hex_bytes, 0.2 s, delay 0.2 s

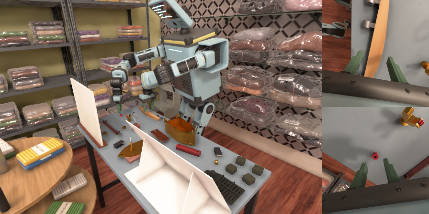R -318 555 1223, -1 100 0, 5 0 -100, 39. L -105 557 1229, 1 100 0, -81 1 -59, 58. Base. Camera 609, -1 40 91, 100 3 0

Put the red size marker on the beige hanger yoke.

82180685181B7FF721A5C800800800800800800795800800800
